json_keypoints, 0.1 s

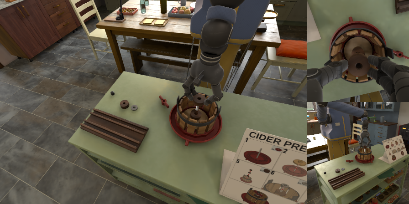R 724 26 188, 1 -1 -100, -25 -97 0, 39, tips 0 -31 176, 15 30 178, -15 31 178. Camera 1145 64 652, -55 -34 -77, -43 90 -9
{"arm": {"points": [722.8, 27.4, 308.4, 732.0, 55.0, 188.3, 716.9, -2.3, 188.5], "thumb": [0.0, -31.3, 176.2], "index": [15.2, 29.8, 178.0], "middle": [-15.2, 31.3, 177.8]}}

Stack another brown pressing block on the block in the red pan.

{"arm": {"points": [722.3, 28.2, 298.4, 729.7, 48.7, 178.3, 718.4, 5.6, 178.5], "thumb": [0.0, -12.1, 169.9], "index": [15.2, 14.0, 173.2], "middle": [-15.2, 14.5, 173.0]}}
